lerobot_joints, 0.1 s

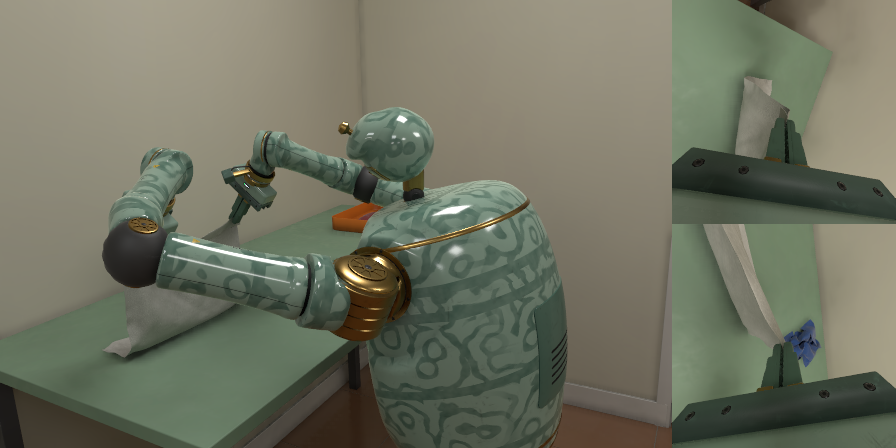R joints 112 22 -69 93 105 -124 16, 636 -95 231, 61 -1 -80, 80 0 61, 2. L joints 128 44 -90 100 108 -98 -3, 634 212 230, 60 0 -80, 80 1 60, 2. Torso joints 203. Base. Camera -308 953 548, 52 -82 -24, -85 -52 -5
{"right_j1.pos": 112.2, "right_j2.pos": 22.5, "right_j3.pos": -69.1, "right_j4.pos": 92.7, "right_j5.pos": 105.4, "right_j6.pos": -123.7, "right_j7.pos": 15.9, "right_grip.pos": 2, "left_j1.pos": 127.8, "left_j2.pos": 43.6, "left_j3.pos": -90.4, "left_j4.pos": 99.6, "left_j5.pos": 108.5, "left_j6.pos": -98.2, "left_j7.pos": -2.8, "left_grip.pos": 2, "t1.pos": 203.0, "forward.pos": 0.0, "left.pos": 0.0, "turn_left.pos": 0.0}

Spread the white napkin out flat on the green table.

{"right_j1.pos": 111.4, "right_j2.pos": 25.1, "right_j3.pos": -72.1, "right_j4.pos": 99.8, "right_j5.pos": 110.4, "right_j6.pos": -124.5, "right_j7.pos": 22.5, "right_grip.pos": 1, "left_j1.pos": 127.9, "left_j2.pos": 46.7, "left_j3.pos": -93.0, "left_j4.pos": 106.9, "left_j5.pos": 110.8, "left_j6.pos": -98.7, "left_j7.pos": 1.7, "left_grip.pos": 0, "t1.pos": 203.6, "forward.pos": 0.0, "left.pos": 0.2, "turn_left.pos": 0.0}
